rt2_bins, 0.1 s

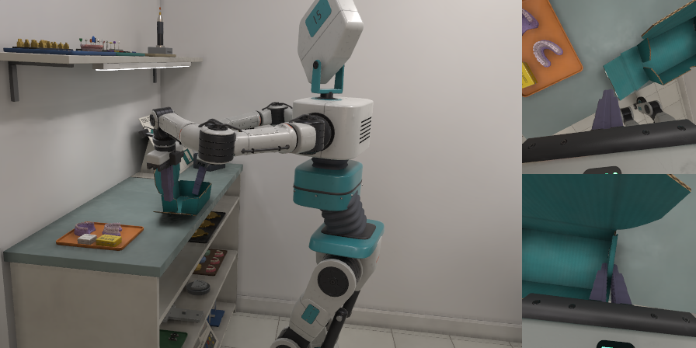R 572 -30 29, 25 8 -97, 29 -96 0, 9. L 468 315 108, 6 -20 -98, -1 -98 20, 0. Base. Camera -356 1538 547, 38 -90 -24, -92 -40 4

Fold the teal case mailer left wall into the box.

0 128 128 128 128 128 128 255 125 132 118 120 123 139 255 128 128 128
